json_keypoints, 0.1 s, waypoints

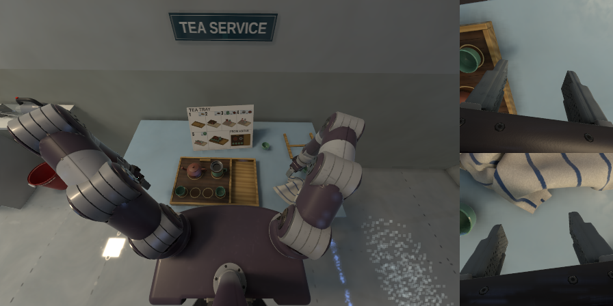R 409 -377 92, 0 1 -100, -46 89 1, 77. L 291 437 197, 0 -1 -100, 32 95 -1, 68. Base. Head 0 57. Camera 12 0 910, 54 0 -84, 0 -100 0
{"right": {"points": [408.8, -378.3, 212.5, 431.3, -420.4, 92.1, 386.6, -334.2, 92.8]}, "left": {"points": [291.3, 437.6, 317.0, 305.0, 478.3, 196.6, 276.5, 395.0, 197.4]}, "base": [0.0, 0.0, 0.000], "head": [0.001, 0.996]}

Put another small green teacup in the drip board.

{"right": {"points": [428.4, -458.8, 211.3, 435.8, -507.1, 91.5, 423.1, -410.8, 91.2]}, "left": {"points": [291.5, 437.4, 316.8, 305.5, 478.5, 196.5, 276.2, 395.5, 197.0]}, "base": [-0.3, -0.5, 0.001], "head": [0.001, 0.992]}
